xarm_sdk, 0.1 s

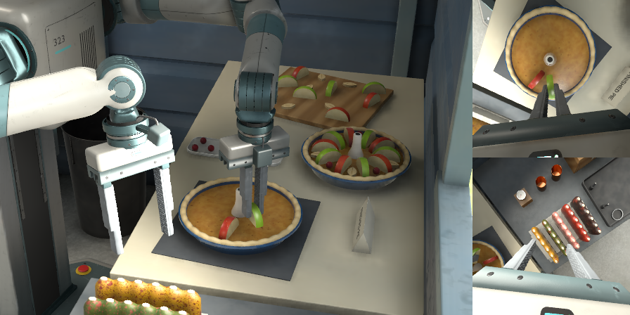R 577 -454 219, 15 -9 -99, -50 -87 0, 80. L 631 -134 94, 0 1 -100, 63 77 0, 15. Base. Camera 1140 -1304 958, -37 78 -51, 90 43 1
right.set_servo_cartesian([577.0, -454.5, 218.5, 179.9, -9.8, -29.9])
right.set_gripper_position(533)
left.set_servo_cartesian([630.8, -134.5, 94.1, 179.8, -0.4, 140.6])
left.set_gripper_position(102)
base.move(0.0, 0.0, 0.0)

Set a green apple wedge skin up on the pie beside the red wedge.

left.set_servo_cartesian([631.5, -134.3, 92.0, 179.8, -0.4, 140.6])
left.set_gripper_position(88)
